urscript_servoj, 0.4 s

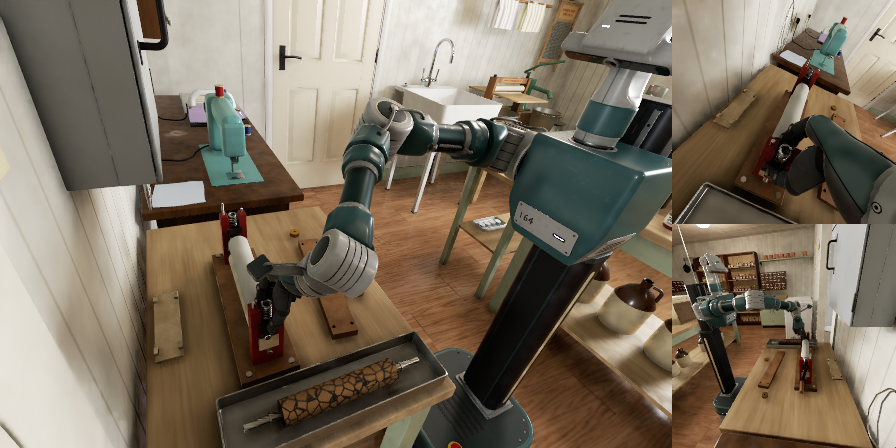R joints 99 7 -113 68 -105 97 -26, 660 -51 876, 29 1 -96, 0 -100 -1, 29, tips 16 24 124, 24 68 126, 6 68 125, -10 42 56, -22 42 51. Torso joints 600. Base. Camera 765 343 1339, -40 -74 -55, -90 42 10
servoj([1.7295, 0.1294, -1.9779, 1.1783, -1.8278, 1.7011, -0.4528])
rq_move(177)
set_thumb([0.016, 0.024, 0.124])
set_index([0.024, 0.068, 0.126])
set_middle([0.006, 0.068, 0.125])
set_ring([-0.010, 0.042, 0.056])
set_little([-0.022, 0.042, 0.051])
set_torso([0.600])
set_base([0.000, 0.000, 0.0000])

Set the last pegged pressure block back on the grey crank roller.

servoj([1.7193, 0.1277, -1.9821, 1.1719, -1.8307, 1.6922, -0.4627])
rq_move(170)
set_thumb([0.015, 0.022, 0.124])
set_index([0.024, 0.069, 0.126])
set_middle([0.006, 0.070, 0.125])
set_base([0.000, 0.000, 0.0003])
